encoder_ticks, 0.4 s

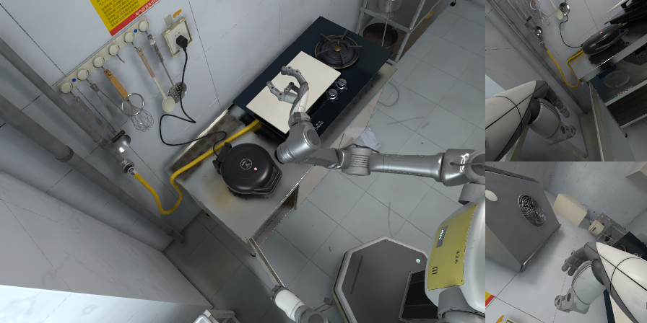R joints 56 10 -14 88 -63 -95 140, 740 -279 1133, 93 -36 6, -36 -93 -3, 50, tips 13 17 134, 26 84 135, 7 84 135, -11 43 71. L joints 30 74 -81 123 -20 -45 99, 510 278 624, 24 -6 -97, -94 22 -25, 9, tips 16 -33 134, 17 -68 135, 7 -47 81, -11 -44 72. Torso joints 743. Base. Camera 484 342 1953, 26 -35 -90, -91 -41 -11
2686,2156,1892,3045,1330,969,3636,50,13,17,134,26,84,135,7,84,135,-11,43,71,2391,2893,1128,3449,1825,1542,3178,9,16,-33,134,17,-68,135,7,-47,81,-11,-44,72,743,0,0,2048

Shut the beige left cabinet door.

2686,2156,1892,3044,1330,968,3636,50,13,18,134,26,83,135,6,84,135,-11,43,71,2380,2896,1132,3432,1814,1563,3184,8,15,-33,134,16,-69,135,6,-47,81,-11,-44,71,743,0,0,2048
